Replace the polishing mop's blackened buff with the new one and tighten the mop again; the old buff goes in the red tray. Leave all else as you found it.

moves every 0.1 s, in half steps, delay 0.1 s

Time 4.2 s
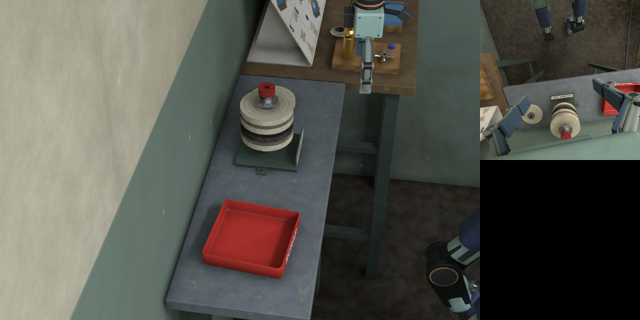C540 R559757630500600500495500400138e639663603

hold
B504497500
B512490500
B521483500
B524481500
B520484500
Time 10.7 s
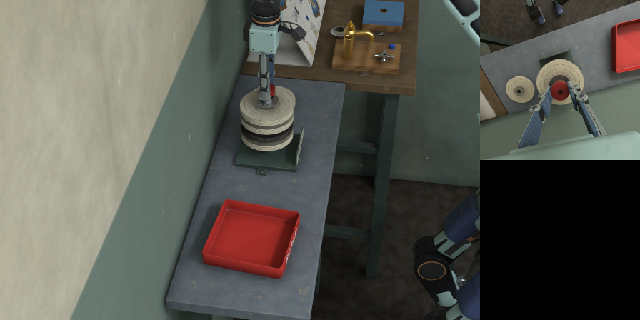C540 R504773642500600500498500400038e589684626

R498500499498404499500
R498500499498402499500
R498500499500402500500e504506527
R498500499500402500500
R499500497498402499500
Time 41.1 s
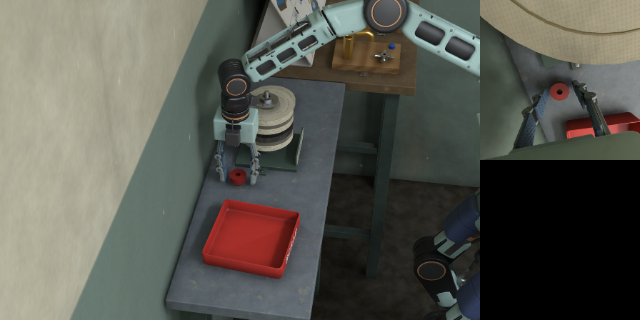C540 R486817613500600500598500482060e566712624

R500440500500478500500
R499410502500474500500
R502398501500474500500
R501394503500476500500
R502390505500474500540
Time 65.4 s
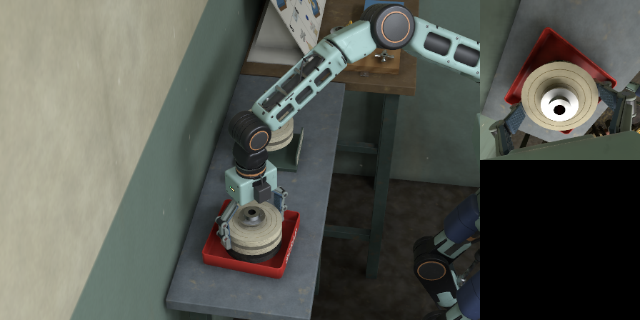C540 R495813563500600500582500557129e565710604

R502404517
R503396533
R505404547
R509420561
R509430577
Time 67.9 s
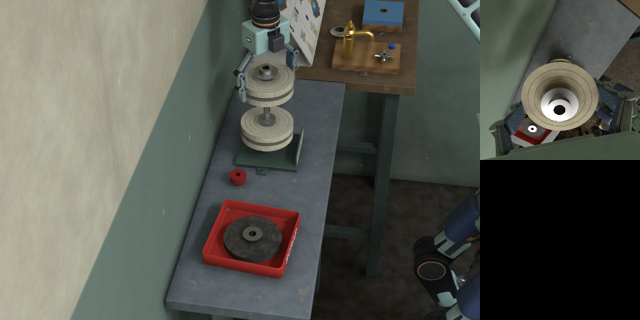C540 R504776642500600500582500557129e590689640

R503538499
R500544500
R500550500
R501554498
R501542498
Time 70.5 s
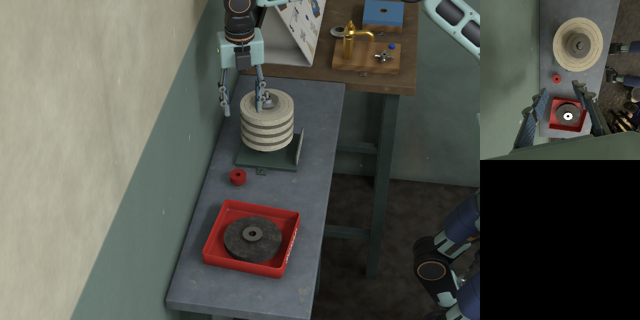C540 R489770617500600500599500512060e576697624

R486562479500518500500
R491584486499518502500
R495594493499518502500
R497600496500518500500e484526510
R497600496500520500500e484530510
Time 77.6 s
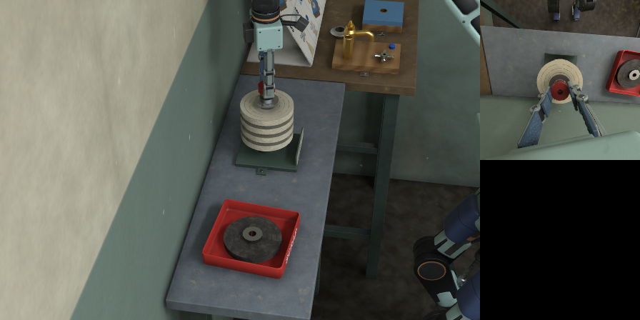C540 R504771642500600499496499400038e589684626

R498504499502606501500
R498504499503608499500
R500504500503606499500
R500504500503608499500
R499504502503606499500
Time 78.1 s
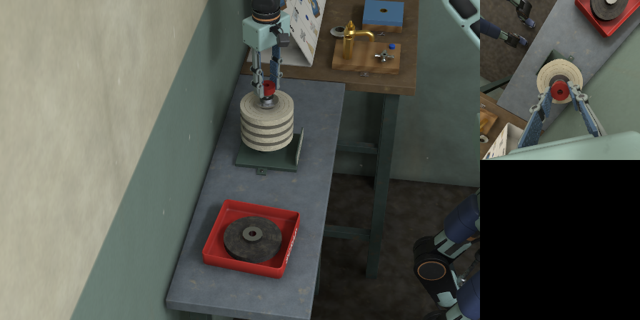C540 R504771642500600499413499450038e588684620

R499504502501606498500
R500504500501608498500e494504486
R500504500501608498500
R500504500501606498500
R500504500501606498500
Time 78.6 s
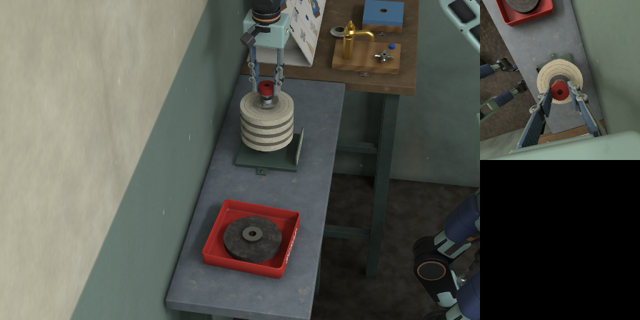C540 R504771642499600500407499537038e587684616

R502504501501606498500
R502504501501606498500
R502504501501600498500
R502502501501562498500
R502502501501522498500
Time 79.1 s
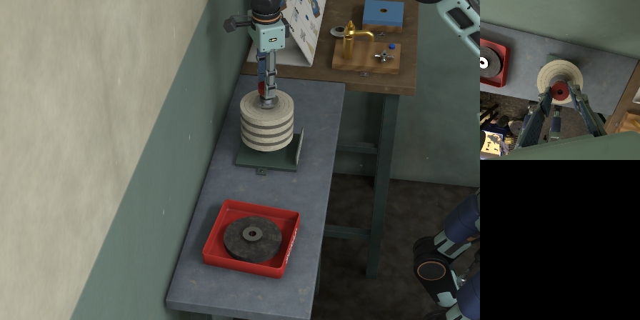C540 R504771642499600500478500598038e585685611

hold
hold
R502504501499502497515
R502502501499494497500
R500502500500458500500
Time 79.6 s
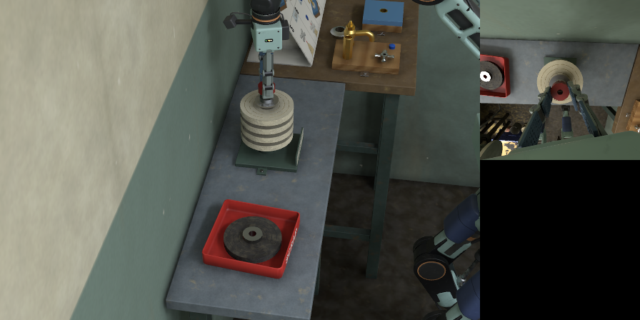C540 R504772642500600500488500599044e584686610

R498498499500418500500
R500498500500400500500
R500500500500398500500
R500500500500398500500
R500500500500398500500
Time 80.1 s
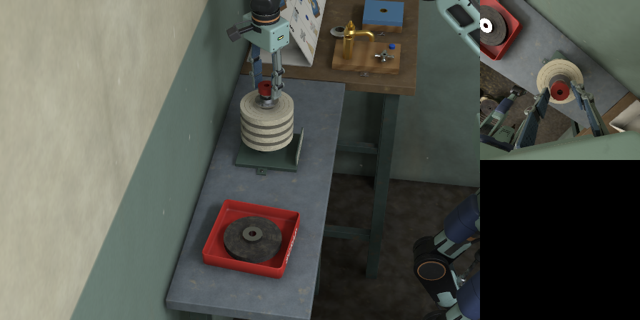C540 R504772642500600500426500567053e586685614

R498500499498398499500
R500498500498396499500
R500500500500396500500
R500500500500396500500
R500500500500398500500
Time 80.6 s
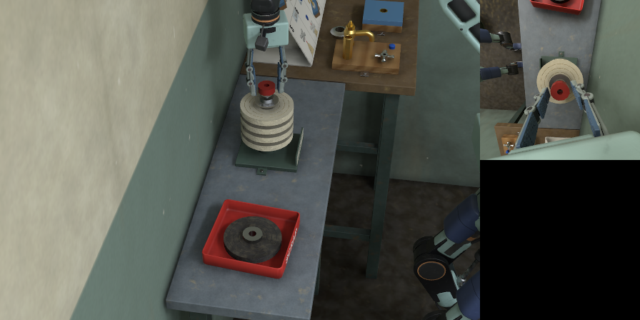C540 R504772642500600500406500467053e587684620

R500500500498396499500
R500500500498398499500
R500500500500398500500
R500500500500398500500e507500526
R500500500500398500500
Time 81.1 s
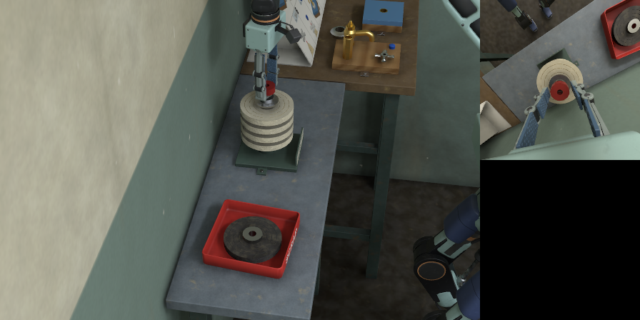C540 R504772642500600500466500406053e588684624

R499500502500398500500
R500500500498398499500
R500500500498396499500
R500500500500396500500
R500500500500398500500
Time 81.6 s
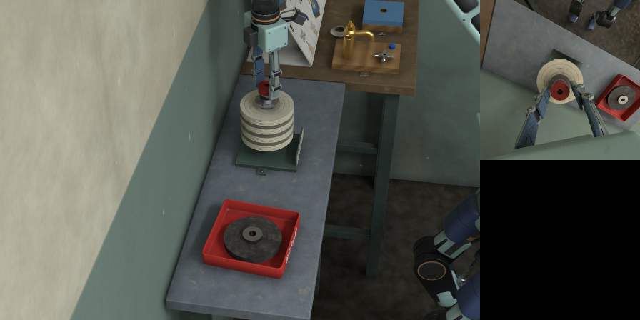C540 R504772642500600500560500420053e590685631

R501500498500398500500
R500500500500396500500
R500500500500398500500
R500500500500396500500
R500500500500396500500
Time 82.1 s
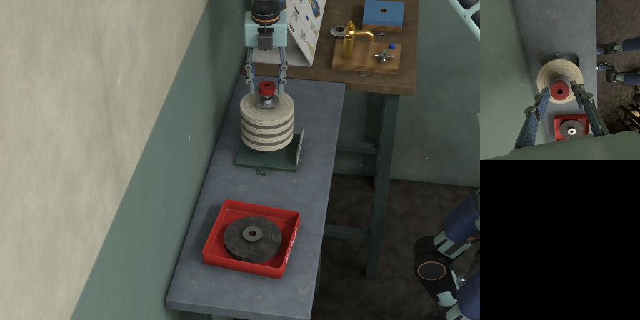C540 R504772642500600500599500514053e591687637

R500500500498398499500
R500500500498406499473
R500500500500440500500
R500500500500486500500
R498500499500540500500
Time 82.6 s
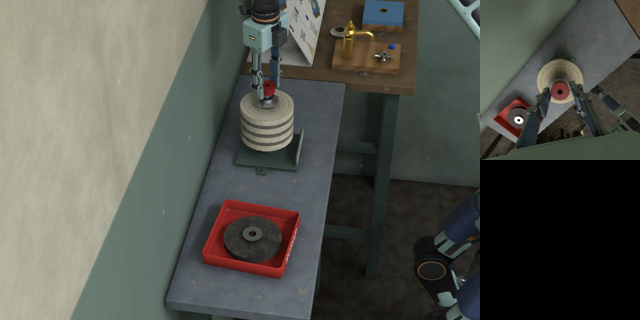C540 R504771642500600500562500578039e591688641

R500500500500584500500e499494488
R500500500502602501500
R500500500500604500500
R500500500500606500500
R500500500502604501500
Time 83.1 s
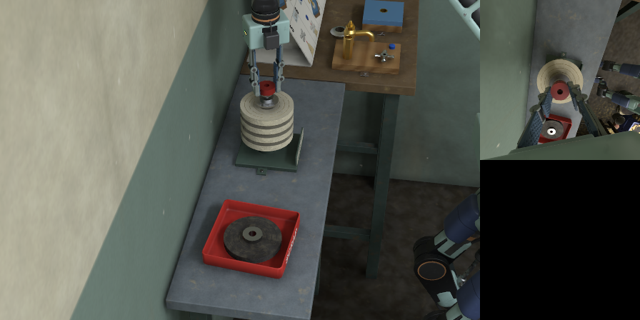C540 R504772642500600500600500509038e590686636

R500500500502604501500
R500500500500602500500
R500500500501600498500
R500500500503604499500
R500500500502602501500
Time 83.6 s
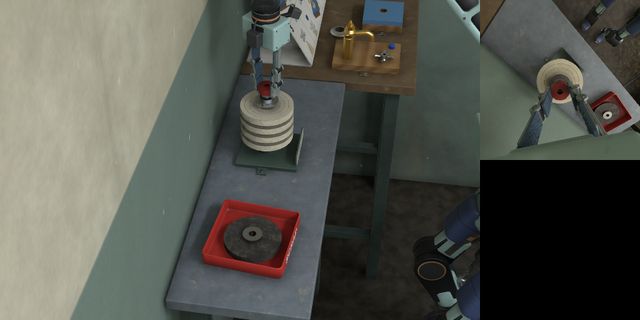C540 R504772642500600500563500422038e590685630

R500500500501604498500
R500500500501602498500
R500500500503602499500
R500500500501606498500
R500500500501602498500
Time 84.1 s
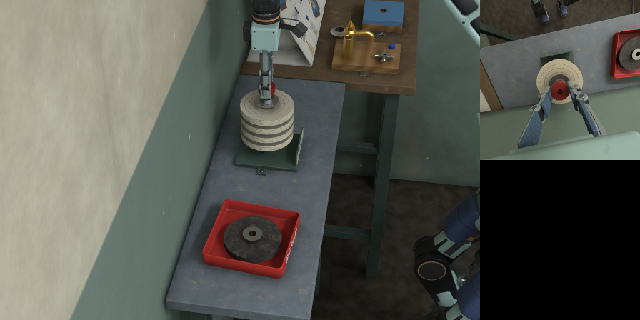C540 R504772642500600500479500402038e589684625

R500500500501602498500
R500500500501602498500e496502487
R500500500501604498500
R500500500501602498500
R500500500501602498500
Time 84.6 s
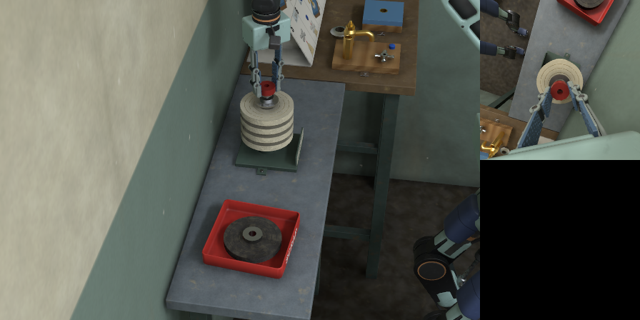C540 R504772642499600500407499463038e588684621

R500500500501604498500
R500500500501602498500
R500500500501602498500
R500500500501604498500
R500500500501604498500
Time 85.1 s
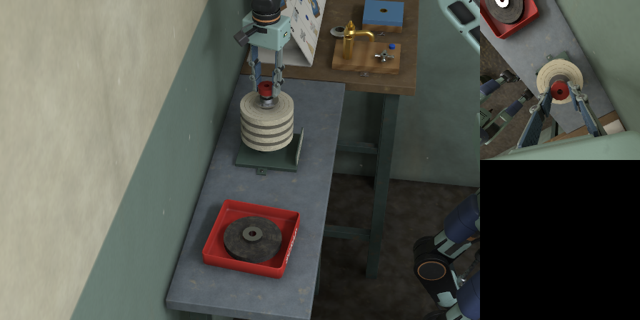C540 R504772642499600500417500556038e586684615

R500500500500604500500
R500500500500594500500
R500500500500560500500
hold
hold
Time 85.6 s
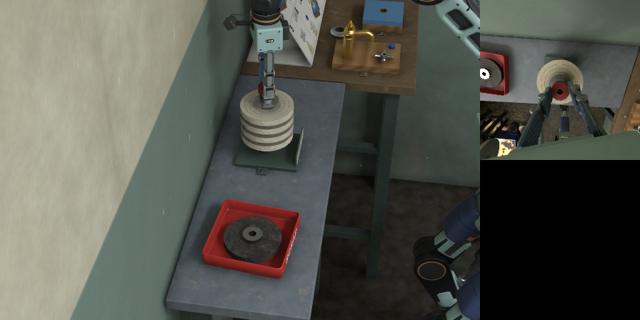C540 R504772642500600500488500599038e584685610

R500500500500500500500
hold
R500500500500500500515
hold
R500500500500494500500
R500500500500458500500
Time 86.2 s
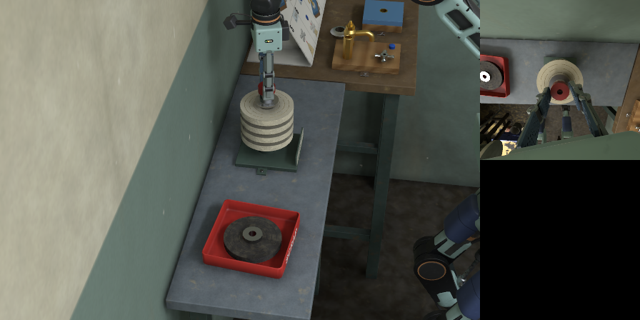C540 R504772642500600500488500599053e584685610

R500500500500418500500
R500500500498400499500
R500500500498396499500
R500500500500396500500
R500500500500396500500
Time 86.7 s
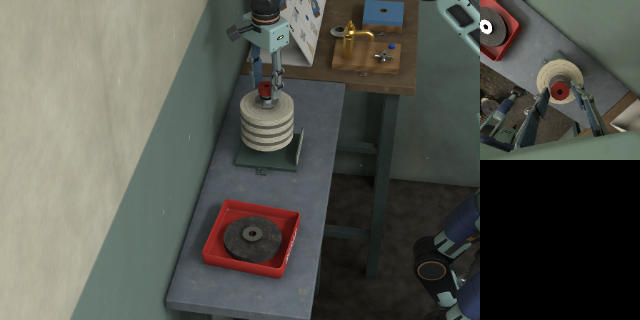C540 R504772642500600500420500560053e586684615

R500500500500396500500
R500500500500398500500
R500498500500400500500
R500500500500398500500
R500500500500398500500e506500528
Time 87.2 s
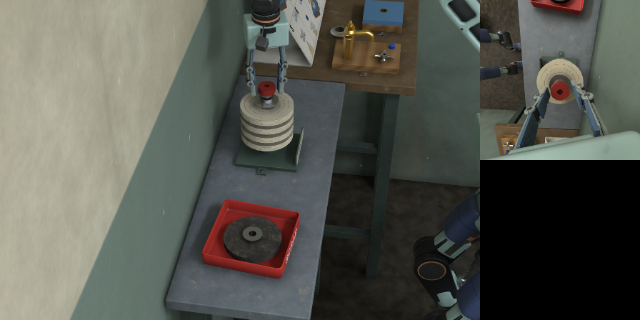C540 R504772642500600500403500476053e587684619

R500500500498396499500
R499500502498396499500
R500502500500396500500
R501500498500400500500
R500498500500398500500
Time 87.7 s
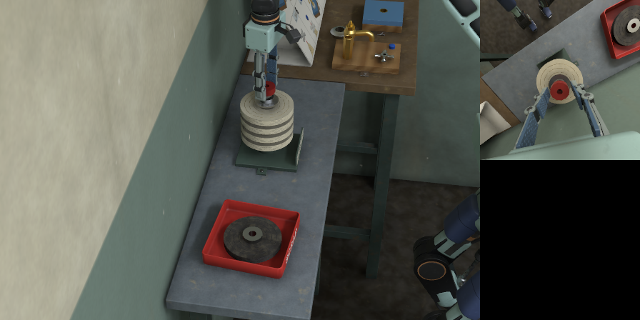C540 R504772642500600500475500403053e589684626

R499500502500396500500
R500500500500396500500
R501500498500396500500
R500500500500398500500
R500502500498398499500
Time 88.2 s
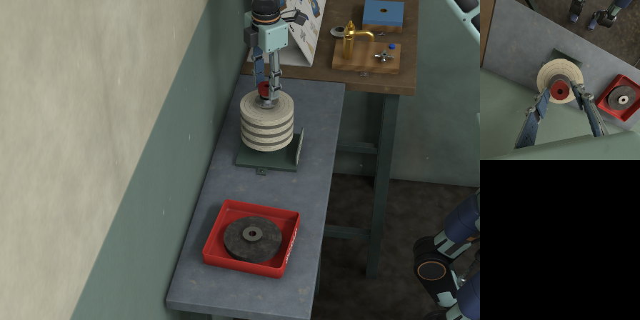C540 R504772642500600500560500420053e590685630

R500500500498396499500
R500500500500396500500
R500500500500400500500
R500500500500398500500
R500500500500396500500
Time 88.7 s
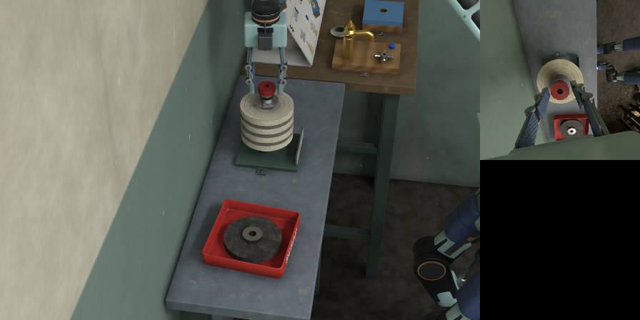C540 R504772642500600500599500514053e591687637

R500500500500396500500
R500500500500404500473
R500500500500442500500e503508520
R500500500500486500500
R500500500500540500500
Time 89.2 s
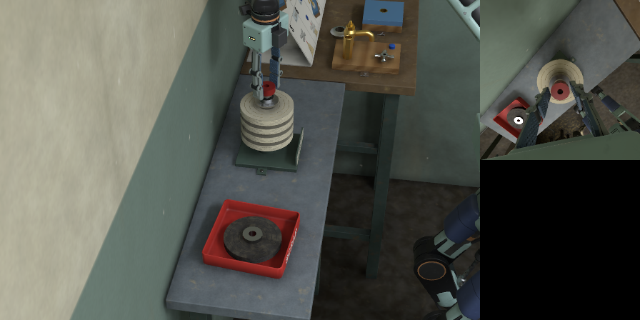C540 R504772642500600500562500578040e591689642

R500500500500584500500
R500500500500600500500
R500500500500604500500
R500500500502604501500
R500500500502604501500
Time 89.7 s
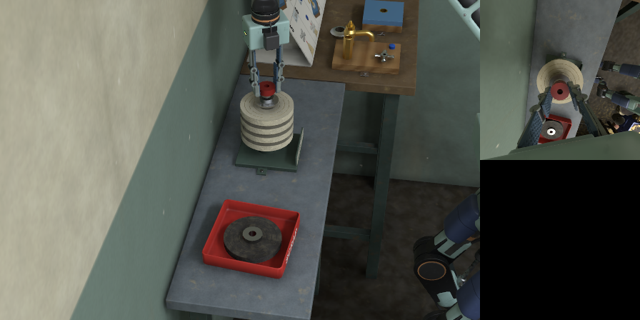C540 R504772642500600500600500509038e590687636

R500500500500604500500
R500500500502604501500
R500500500502602501500
R500502500502602501500
R500502500502604501500
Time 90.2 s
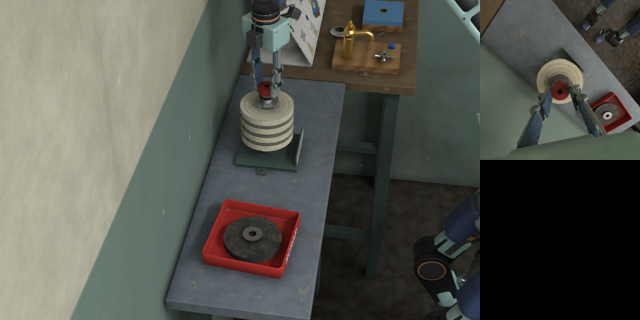C540 R504772642500600500563500422038e589685630

R500502500502604501500
R500502500501602498500
R500502500501604498500
R500502500503602499500
R500502500503602499500
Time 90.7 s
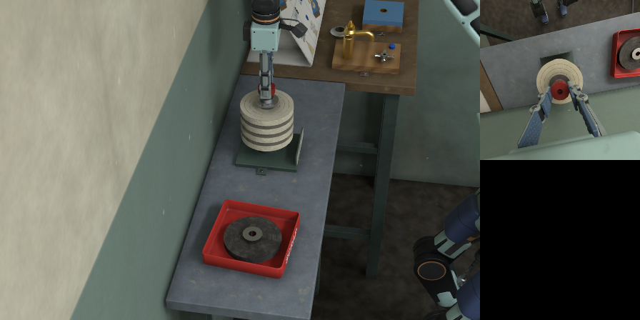C540 R504772642500600499479499402038e589684625

R500502500501602498500
R500502500501602498500
R500502500501602498500e494502486
R500502500501604498500
R500500500501604498500
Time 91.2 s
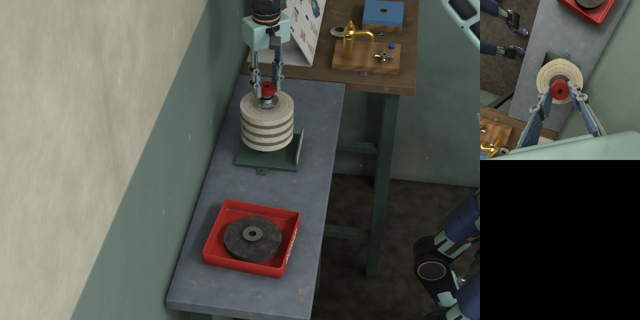C540 R504772642499600500404499472038e587684619

R500500500501604498500
R500500500501604498500
R500500500501602498500
R500500500501602498500
R500500500501600498500
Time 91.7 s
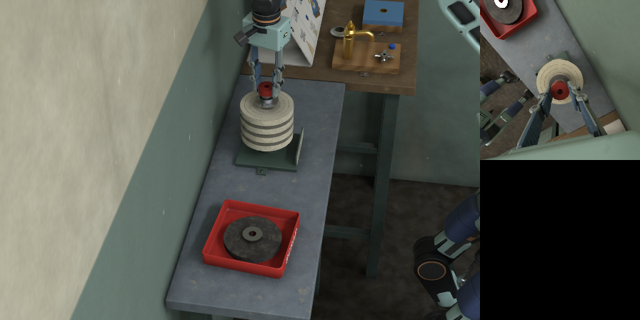C540 R504772642499600500418499557038e586684615

R500500500500602500500
R500500500500598500500
R500500500500560500500
hold
hold
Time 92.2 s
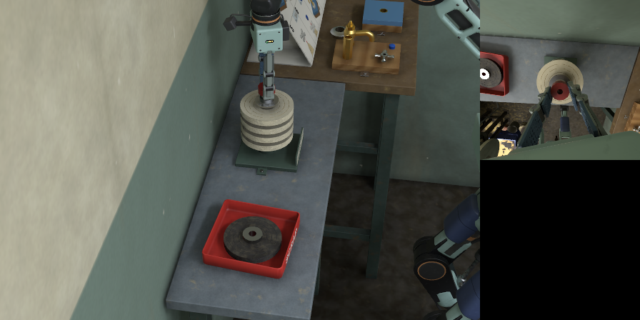C540 R504772642500600500488500599038e584685610

hold
R500500500500500500515
R500500500500494500500
R500500500500458500500
R500500500498418499500
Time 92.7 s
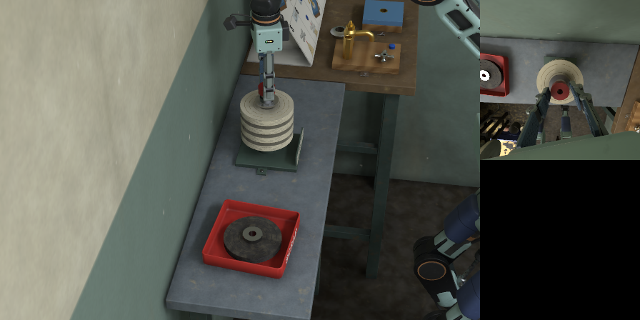C540 R504772642500600500475500597053e585685610

R500500500498400499500
R500500500500398500500
R500500500500398500500
R500500500500396500500
R499500502500398500500
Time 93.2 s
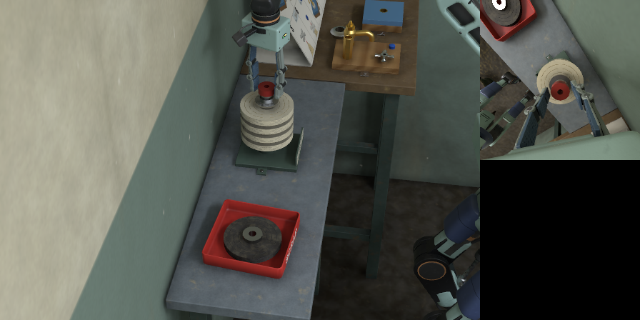C540 R504772642500600500406500535053e586684616

R500500500500396500500
R500500500500398500500e508498527
R500500500498396499500
R500500500498398499500
R500502500500398500500
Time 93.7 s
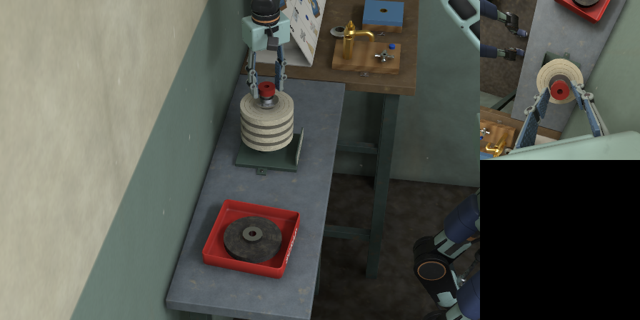C540 R504772642500600500414500449053e587684621

R500500500500398500500
R500498500500398500500
R500500500500398500500
R500500500500396500500
R500500500498396499500
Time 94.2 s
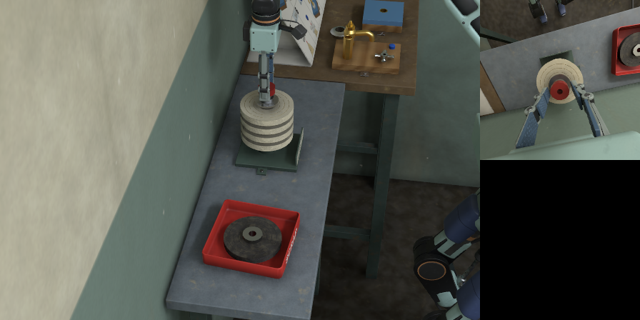C540 R504772642500600500495500400053e589684626

R500500500498398499500
R500500500500396500500
R500500500500398500500
R500502500500396500500
R500502500500398500500
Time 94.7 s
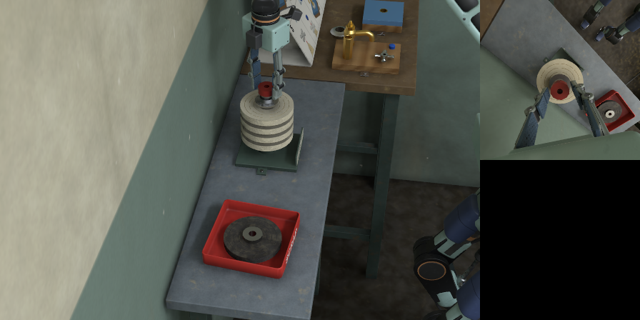C540 R504772642500600500586500448053e590686633

R501500498500398500500
R500500500500396500500
R500500500500396500500
R500500500500396500500
R500500500500398500500e503512529
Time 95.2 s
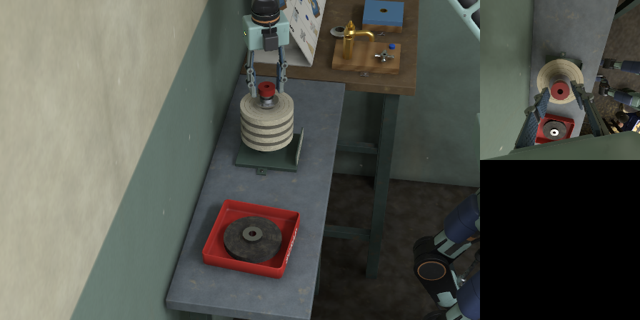C540 R504772642500600500591500542053e591687638

R500500500500404500473
R499500502500440500500
R500500500500484500500
R500500500500540500500
R501500498500584500500
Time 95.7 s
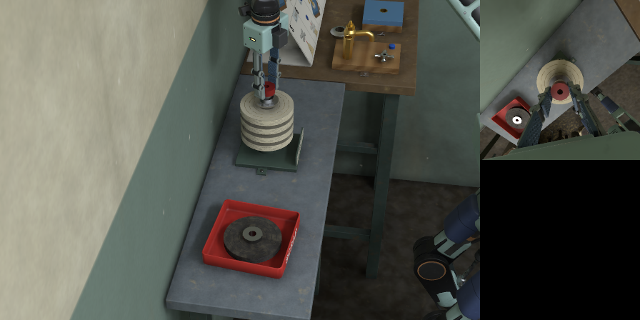C540 R504772642500600500572500570038e591689641

R501500498500602500500
R501500498500604500500
R501500498500604500500
R500500500500604500500
R498500499500602500500
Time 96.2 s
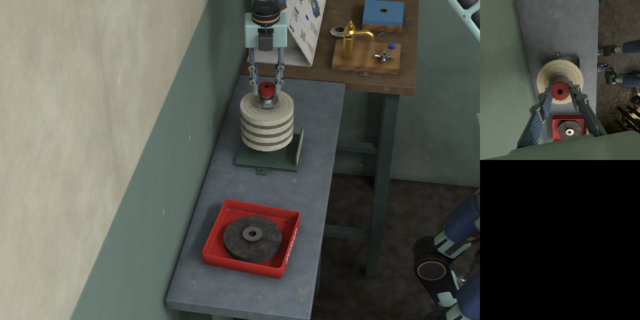C540 R504772642500600500598500480038e590686635

R498500499500604500500
R498500499502602501500
R498500499502602501500
R498500499500604500500
R498500499502602501500
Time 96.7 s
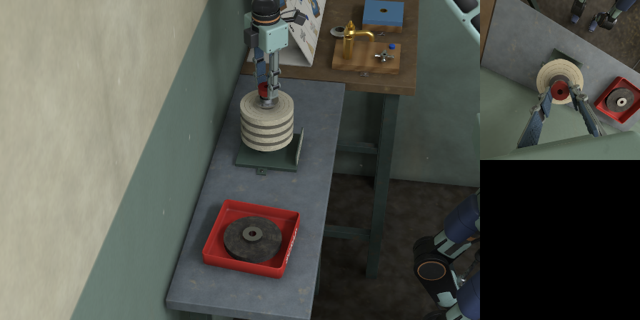C540 R504772642500600499537500407038e589685629

R498500499502602501500
R498500499502604501500
R498500499503604499500
R500500500501604498500
R500500500503602499500e496500487
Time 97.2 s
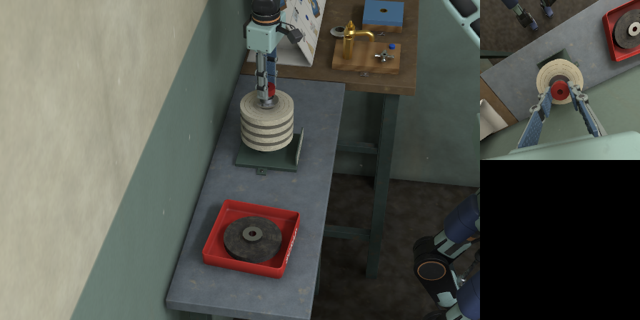C540 R504772642500600499452499412038e588684624

R500500500501604498500
R500500500501602498500
R500500500501602498500
R500500500501600498500
R500500500501602498500
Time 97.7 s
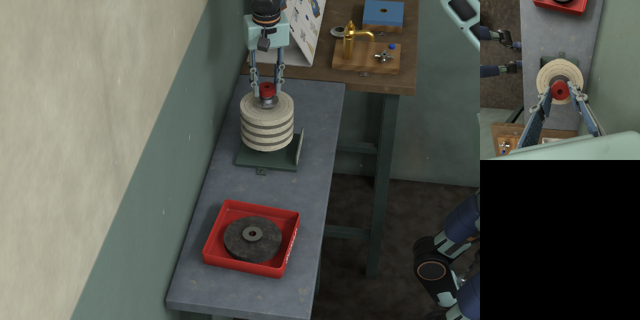C540 R504772642499600500400499492038e587684619

R500500500501602498500
R500500500501604498500
R500500500501604498500
R500500500501604498500
R500500500500604500500
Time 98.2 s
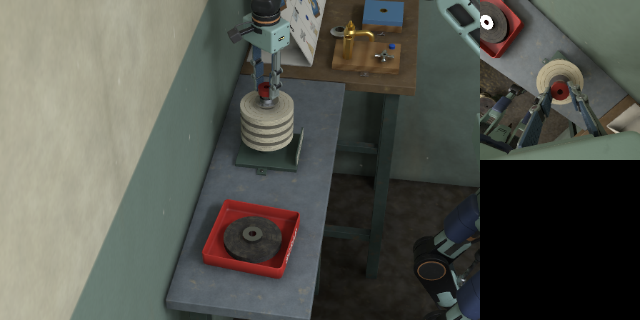C540 R504772642500600500445500584038e585685612

R500500500500596500500
R500500500501560498500
R500500500500522500500
hold
hold
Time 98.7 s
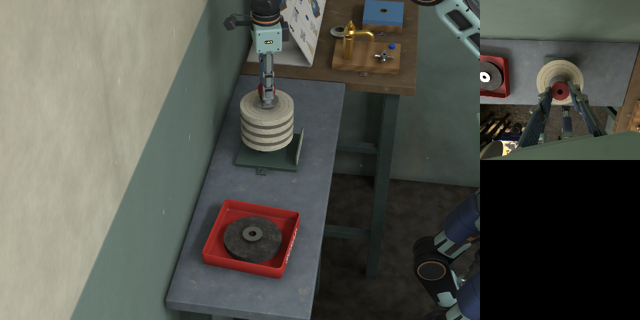C540 R504773642500600500489500599038e584686610

R500500500500500500515
R500500500500492500500
R500500500500456500500
R502500501500418500500
R502500501500400500500
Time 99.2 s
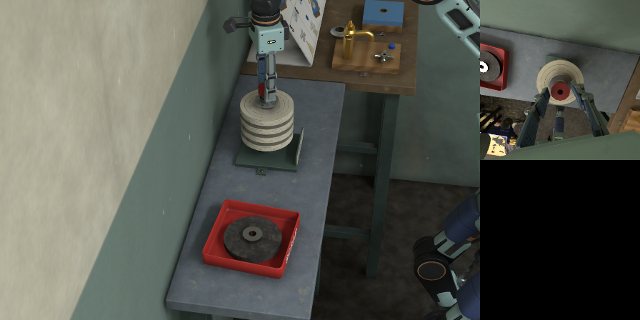C540 R504773642500600500457500590053e585685612

R500500500498398499500
R500500500500396500500
R499500502500398500500
R500498500500396500500
R500500500500398500500
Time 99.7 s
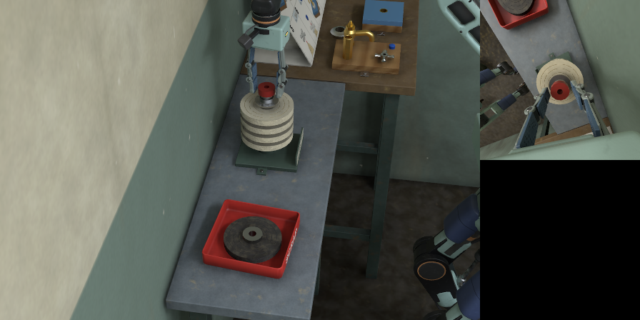C540 R504772642500600500401500515053e586684617

R500500500500398500500
R500500500501398498500
R500500500499398497500
R501502498498396499500
R500500500499396502500
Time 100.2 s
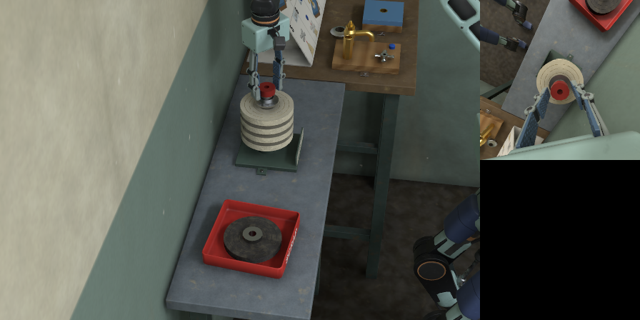C540 R504773642500600500425500433053e587684621

R500498500500396500500e507500526
R500500500500400500500
R499502502500400500500
R500500500500398500500
R500500500498398499500
